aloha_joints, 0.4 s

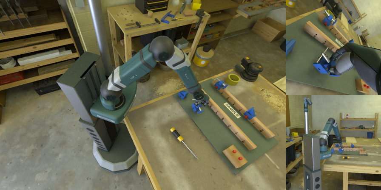R joints -25 36 109 -2 -11, 582 250 90, 6 -9 -99, 84 55 0, 20, tips 15 28 124, 21 63 125, 4 64 125. Torso joints 714. Base. Camera 346 -388 915, -16 56 -81, 94 34 5
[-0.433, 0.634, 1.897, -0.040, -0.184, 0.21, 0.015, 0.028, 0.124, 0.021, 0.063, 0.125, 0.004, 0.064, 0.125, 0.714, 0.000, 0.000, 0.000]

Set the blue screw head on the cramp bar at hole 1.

[-0.565, 0.667, 1.657, 0.156, -0.216, 0.06, 0.017, 0.054, 0.115, 0.021, 0.047, 0.119, 0.004, 0.055, 0.122, 0.714, 0.000, 0.000, 0.000]
